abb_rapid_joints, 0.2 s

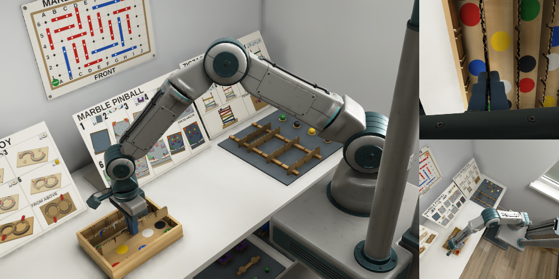R joints -34 54 21 85 -23 45 -27, 458 436 850, 0 1 -100, 100 0 0, 3. Torso joints 553. Base. Camera -375 842 1741, 63 -53 -57, -67 -74 -6
MoveAbsJ [-34.3,54.4,20.5,84.9,-23.1,44.7,-26.8], vmax, fine, tool0;
g_MoveTo 3.1;
Set_torso [552.9];
Set_base [0.0,0.0,0.0];

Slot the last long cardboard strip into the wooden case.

MoveAbsJ [-34.5,55.2,20.0,84.8,-23.5,43.8,-26.6], vmax, fine, tool0;
g_MoveTo 0.0;
